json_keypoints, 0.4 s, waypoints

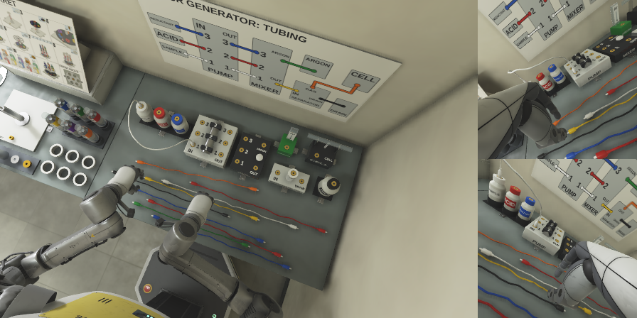R 413 -3 123, 2 1 -100, 100 -8 2, 13, tips 15 30 134, 16 72 136, 7 47 80, -11 43 72. L 409 236 140, 1 0 -100, -100 -7 -1, 10, tips 15 -32 134, 16 -69 135, 7 -47 80, -11 -44 72. Base. Camera 372 -164 1231, 22 8 -97, 35 -94 0
{"right": {"points": [411.1, -4.2, 242.8, 396.4, -1.9, 122.6, 429.8, -4.7, 123.1], "thumb": [15.2, 29.9, 133.9], "index": [16.4, 72.0, 135.5], "middle": [7.0, 47.0, 80.1], "ring": [-10.8, 43.2, 71.8]}, "left": {"points": [408.1, 235.6, 260.2, 394.3, 234.4, 140.1, 424.6, 236.6, 140.4], "thumb": [15.4, -31.6, 134.1], "index": [16.4, -69.1, 135.4], "middle": [6.7, -47.3, 80.0], "ring": [-10.8, -43.7, 71.8]}, "base": [0.0, 0.0, 0.000]}

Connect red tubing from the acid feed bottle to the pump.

{"right": {"points": [402.9, -5.4, 242.5, 387.8, -6.4, 122.3, 421.1, -9.1, 122.8], "thumb": [15.5, 30.0, 133.9], "index": [16.6, 72.2, 135.7], "middle": [7.0, 47.3, 79.7], "ring": [-10.9, 43.1, 71.6]}, "left": {"points": [400.5, 229.1, 242.9, 386.4, 230.2, 122.7, 416.4, 232.4, 123.0], "thumb": [15.5, -31.6, 134.1], "index": [16.1, -69.7, 135.5], "middle": [6.6, -47.1, 80.0], "ring": [-10.8, -43.7, 71.9]}, "base": [0.1, 0.2, 0.000]}
